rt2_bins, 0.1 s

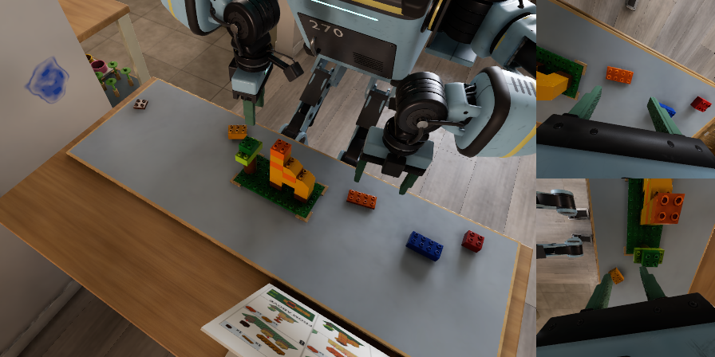R 446 -58 159, 0 0 -100, 97 26 0, 48. L 435 239 107, 1 0 -100, -22 98 0, 80. Base. Camera 877 240 660, -49 -29 -82, -53 85 1

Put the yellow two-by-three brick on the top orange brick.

0 121 114 117 129 129 137 143 128 128 128 128 128 128 69 128 128 128
